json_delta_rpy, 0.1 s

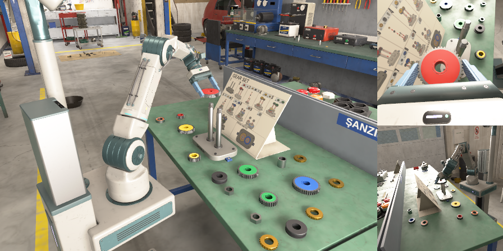R 583 143 227, 5 -70 -71, -100 -8 0, 98. Base. Camera -276 -767 644, 56 70 -43, 77 -63 -2

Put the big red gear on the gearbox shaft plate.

{"arm": {"position": {"x": -11.6, "y": -15.1, "z": 4.0}, "rotation": {"roll": 0.1, "pitch": 0.0, "yaw": -3.9}, "grip": 0.78}}
